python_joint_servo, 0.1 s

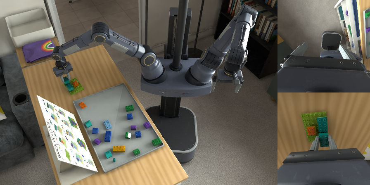R joints 64 31 -27 72 13 59 -128, 141 -719 69, 0 0 -100, 62 -78 0, 30. L joints -13 5 1 94 -19 87 17, 387 218 310, 0 0 -100, 0 -100 0, 110. Torso joints 542. Base. Camera 1352 -136 1348, -66 -6 -75, -7 100 -1
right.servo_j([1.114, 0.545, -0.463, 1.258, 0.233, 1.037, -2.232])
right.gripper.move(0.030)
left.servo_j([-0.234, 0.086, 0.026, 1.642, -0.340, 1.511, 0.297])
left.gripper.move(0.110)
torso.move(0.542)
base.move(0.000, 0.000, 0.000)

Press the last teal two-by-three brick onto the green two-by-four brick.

right.servo_j([1.118, 0.556, -0.459, 1.263, 0.237, 1.022, -2.234])
right.gripper.move(0.000)
base.move(0.000, 0.000, 0.001)
